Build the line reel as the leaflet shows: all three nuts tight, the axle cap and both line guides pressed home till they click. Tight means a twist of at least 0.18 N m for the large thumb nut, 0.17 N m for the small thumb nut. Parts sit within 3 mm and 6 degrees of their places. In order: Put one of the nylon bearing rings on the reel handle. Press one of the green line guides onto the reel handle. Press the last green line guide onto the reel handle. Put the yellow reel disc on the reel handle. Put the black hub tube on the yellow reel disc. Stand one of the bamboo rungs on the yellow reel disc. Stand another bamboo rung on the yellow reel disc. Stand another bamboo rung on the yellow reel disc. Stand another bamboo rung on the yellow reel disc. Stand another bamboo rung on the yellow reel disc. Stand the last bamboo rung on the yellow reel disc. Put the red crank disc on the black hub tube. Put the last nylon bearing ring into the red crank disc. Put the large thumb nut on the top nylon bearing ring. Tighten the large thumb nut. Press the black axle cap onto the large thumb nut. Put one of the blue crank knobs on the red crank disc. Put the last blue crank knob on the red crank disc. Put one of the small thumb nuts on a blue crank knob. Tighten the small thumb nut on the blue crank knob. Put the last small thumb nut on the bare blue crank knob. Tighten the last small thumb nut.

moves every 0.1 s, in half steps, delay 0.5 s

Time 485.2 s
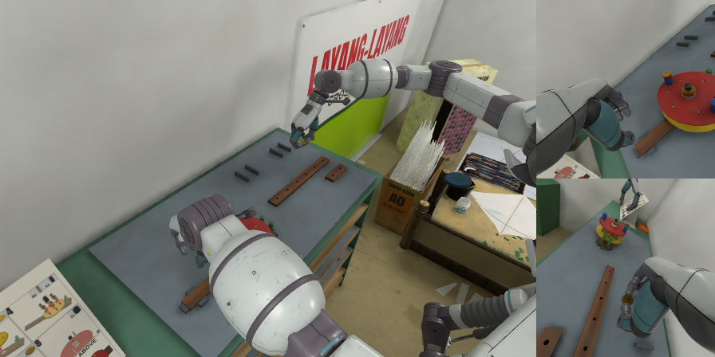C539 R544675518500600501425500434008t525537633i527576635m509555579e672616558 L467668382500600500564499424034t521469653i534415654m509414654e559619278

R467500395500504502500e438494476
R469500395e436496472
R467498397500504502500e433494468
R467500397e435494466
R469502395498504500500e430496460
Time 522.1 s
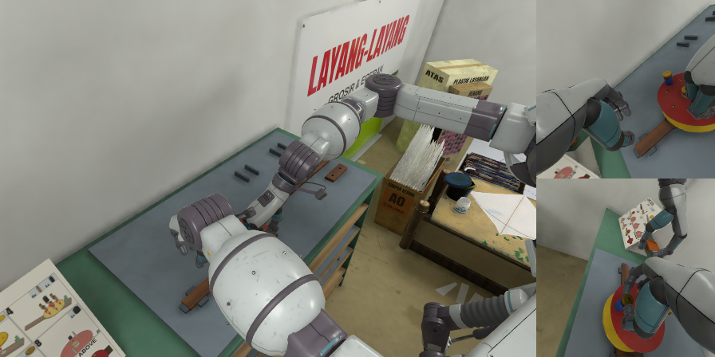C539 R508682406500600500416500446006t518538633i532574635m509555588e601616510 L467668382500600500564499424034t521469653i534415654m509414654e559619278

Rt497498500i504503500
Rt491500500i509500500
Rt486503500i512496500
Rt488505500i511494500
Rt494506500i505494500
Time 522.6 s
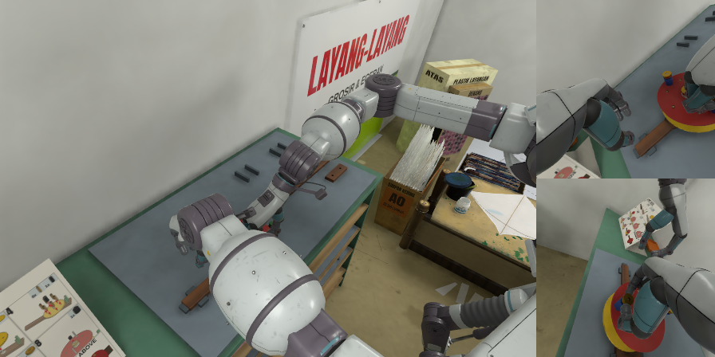C539 R509682406500600500416500446011t524536633i527578635m509555588e601616510 L467668382500600500564499424034t521469653i534415654m509414654e559619278

Rt501507500i499493499
Rt505509499i495491498
Rt506507499i495493498
Rt506505499
Rt506504498i496496497
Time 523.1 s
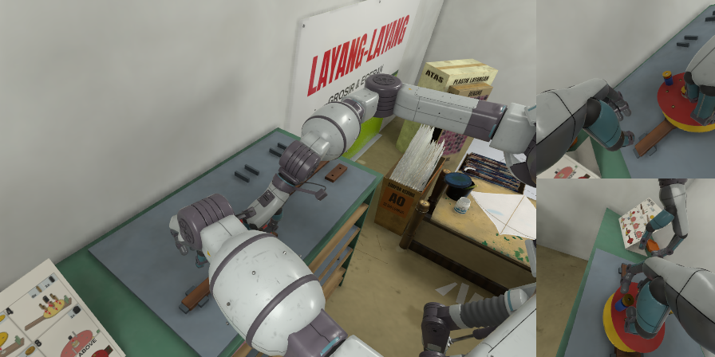C539 R508682406500600500416500446007t510538633i540576635m509555588e601616510 L467668382500600500564500424034t521469653i534415654m509414654e559619278

Rt507504498i496496497
Rt508503497i495497497
Rt509504497i494497497
Rt510504497i494496497
Rt509505497i495496497
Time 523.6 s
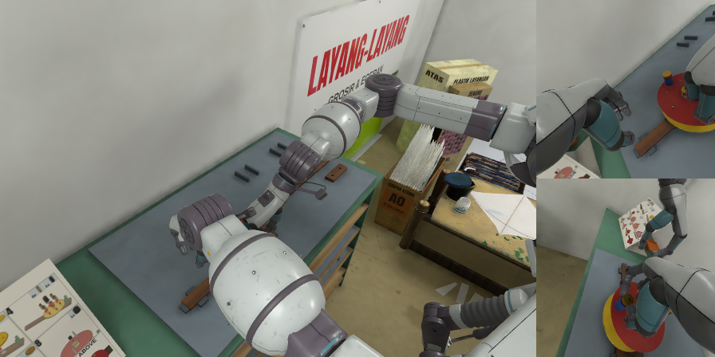C539 R509682406500600500416500446000t512542633i538571635m509555588e601616510 L467668382500600500564500424034t521469653i534415654m509414654e559619278

Rt508506497
Rt504499500i497501500
Rt503498500i499503500
Rt502497499i500505500
Rt499498499i502503500
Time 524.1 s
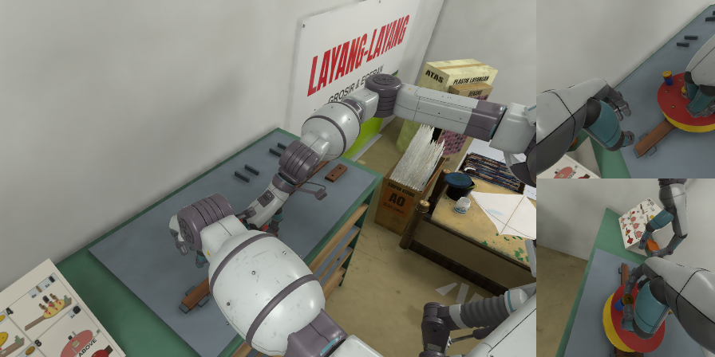C539 R508682406500600500416500446007t520538633i530575635m509555588e601616510 L467668382500600500564499424034t521469653i534415654m509414654e559619278

Rt493500500i506501500
Rt488502500i511497500
Rt486504500i512494500
Rt491505500
Rt498507500i502493499
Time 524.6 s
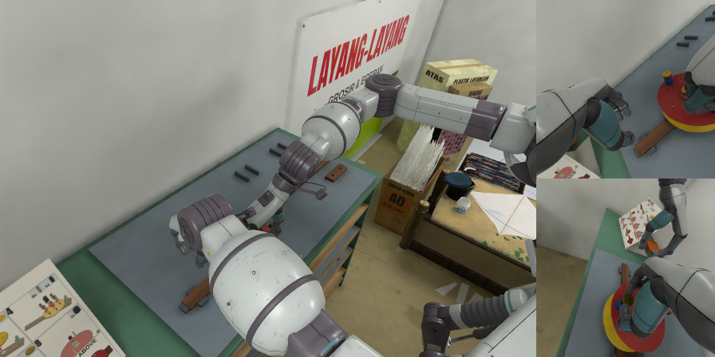C539 R509682406500600500416500446012t525535633i527580635m509555588e601616510 L467668382500600500564500424034t521469653i534415654m509414654e559619278

Rt504508499i497492498
Rt506509498i495491497
Rt506505499i496495498
Rt506504499i496496498
Rt507504498i495497498
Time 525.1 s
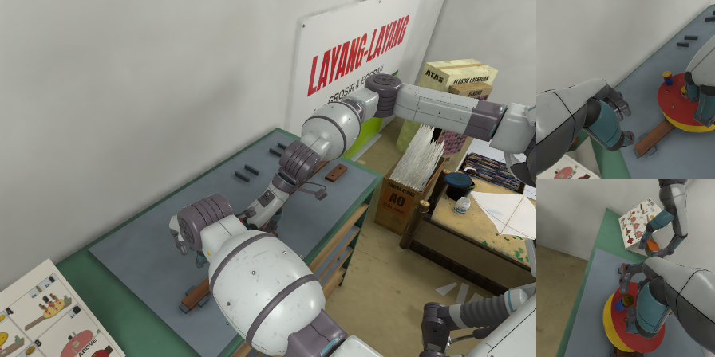C539 R508682406500600500416500446006t510539633i541575635m509555588e601616510 L467668382500600500564500424034t521469653i534415654m509414654e559619278

Rt508503498i495497498
Rt509504497i494497497
Rt509504497i494497497
Rt509505497i494496497
Rt509506497
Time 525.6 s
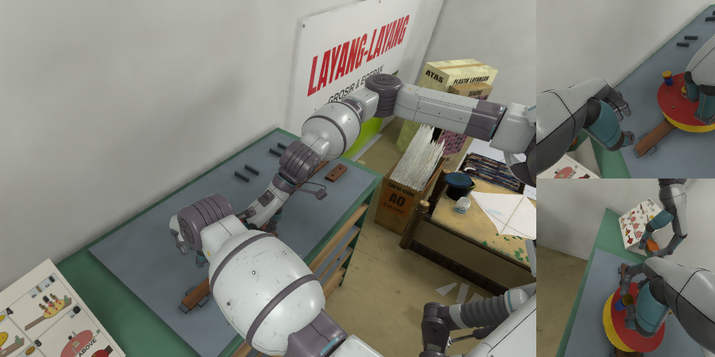C539 R508682406500600500416500446001t513542633i538571634m509555588e601616510 L467668382500600500564500424034t521469653i534415654m509414654e559619278

Ri498495497
Rt503499500i499502500
Rt501498499i499505500
Rt500497499i500505500
Rt496499500i504502500
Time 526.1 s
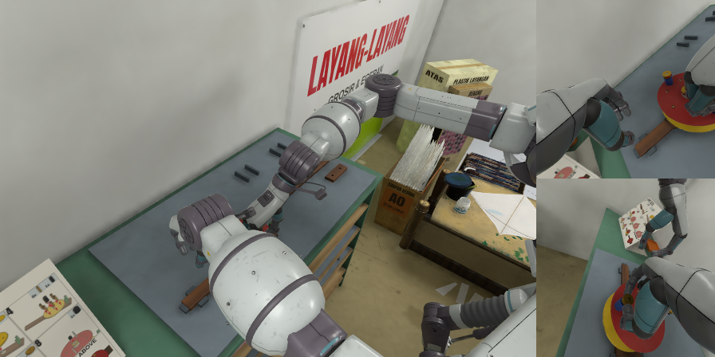C539 R508682406500600500416500446007t521538633i529575635m509555588e601616510 L467668382500600500564499424034t521469653i534415654m509414654e559619278

Rt490501500i509499500
Rt487503500i513495500
Rt488504500i510494500
Rt495506499i504494499
Rt501508499i498493498
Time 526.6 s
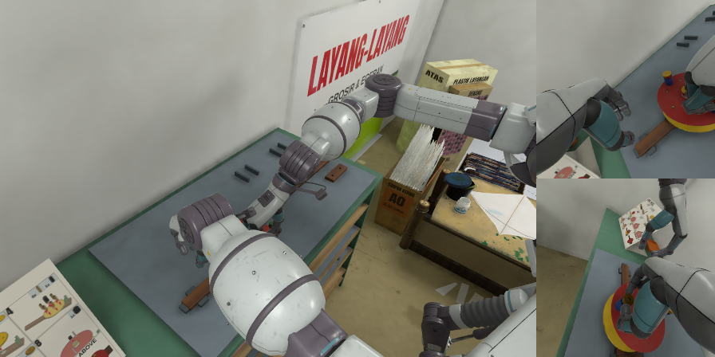C539 R509682406500600500416500446013t524535632i527580635m509555588e601616510 L467668382500600500564500424034t521469653i534415654m509414654e559619278

Rt506509498i495491497
Rt507506499
hold
Rt507504499i496496498
Rt507503498i495497498
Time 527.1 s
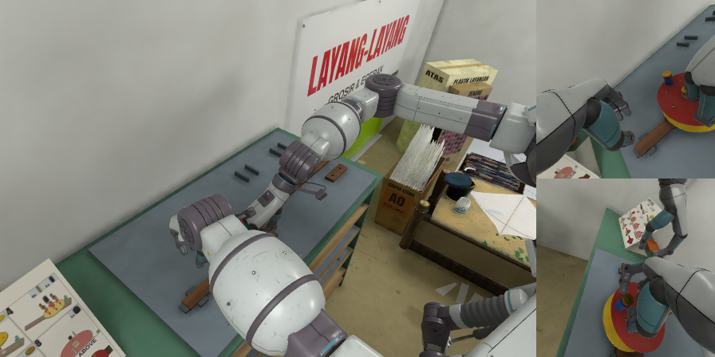C539 R508682406500600500416500446004t510540632i540574634m509555588e601616510 L467668382500600500564500424034t521469653i534415654m509414654e559619278

Rt509503498i494497498
Rt509504498i494497498
Rt509505497i494496497
Rt509505497i495496497
Rt508506497i496495497
Rt504499500i497501500
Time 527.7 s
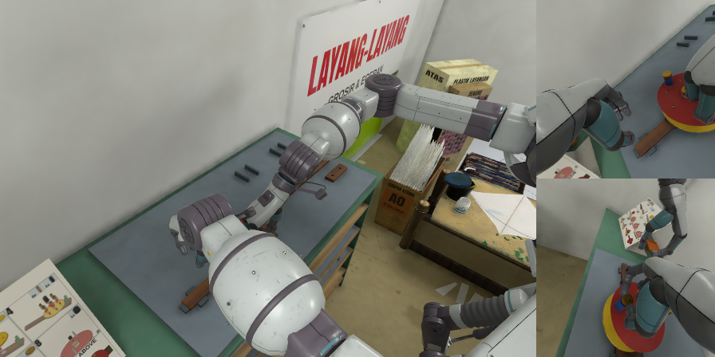C539 R508682406500600500416500446002t514541633i537572634m509555588e601616510 L467668382500600500564499424034t521469653i534415654m509414654e559619278

Rt502498500i499503500
Rt501497499i500505500
Rt498498499i503503500
Rt493500500i508501500
Rt487502500i512497500
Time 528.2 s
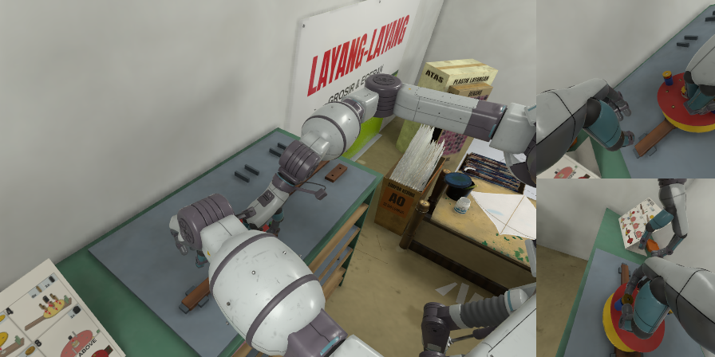C539 R508682406500600500416500446007t523537633i528576635m509555588e601616510 L467668382500600500564499424034t521469653i534415654m509414654e559619278

Rt487505500i512494500
Rt492506500i506494500
Rt499507500i500493499
Rt505508499i496492498
Rt506508498i495492497
